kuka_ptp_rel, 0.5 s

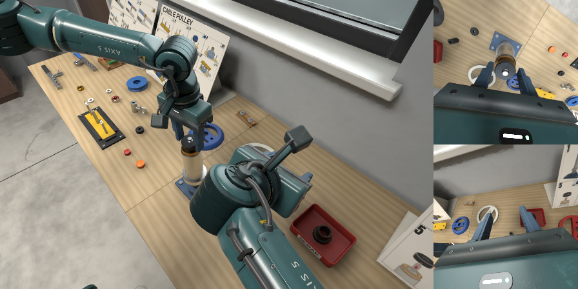R joints 71 59 -83 127 22 -74 -98, 522 -230 292, 82 -7 -57, -9 -100 -2, 58. L joints 91 9 -101 73 -85 80 -116, 509 5 223, 0 0 -100, -2 100 0, 51. Torso joints 483. Base. Camera 242 -299 654, 51 42 -75, 61 -79 -3

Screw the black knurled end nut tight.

R: PTP_REL {A1 -0.37, A2 -0.07, A3 -0.23, A4 -0.17, A5 -0.56, A6 0.23, A7 0.26}
L: PTP_REL {A1 0.86, A2 -0.14, A3 -1.84, A4 0.12, A5 1.29, A6 -1.48, A7 59.82}
SET_torso({t1 3.2})
